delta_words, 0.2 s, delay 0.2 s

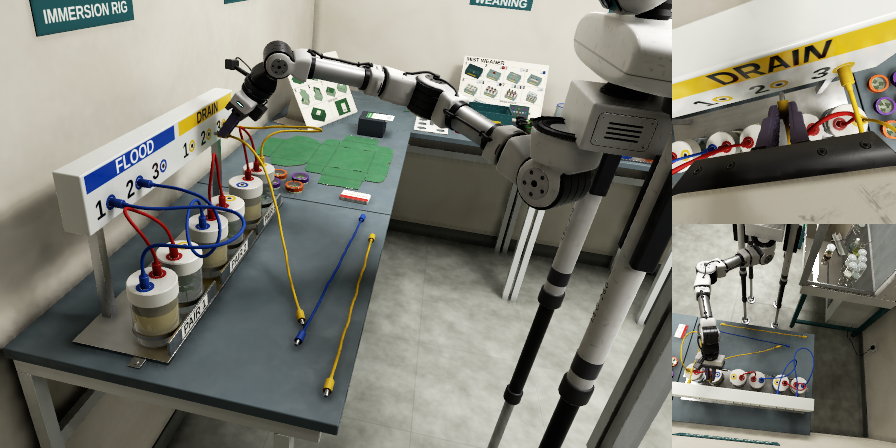R -236 397 1156, -56 82 13, 23 1 97, 14. Camera 668, 4 48 88, 100 -8 0

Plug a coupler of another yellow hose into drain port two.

R left 3 down 5 tipaway 0 close 13
